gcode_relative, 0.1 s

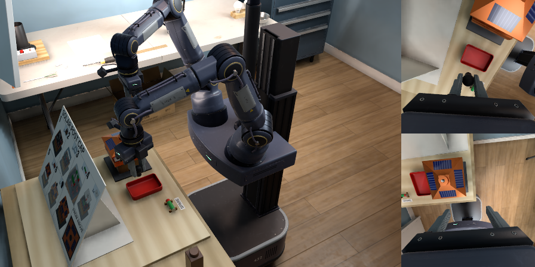R 423 -55 223, 0 0 -100, 0 -100 0, 85. L 509 195 144, -1 0 -100, -95 -32 1, 25. Base. Camera 731 1054 978, -36 -69 -62, -88 47 -1

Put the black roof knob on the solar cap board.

T1 G91 G1 X15.0 Y14.0 Z-6.7 A0.0 B0.0 C0.0 S77.9
T2 G91 G1 X0.6 Y7.3 Z-20.2 A-0.3 B-0.3 C-3.7 S18.8
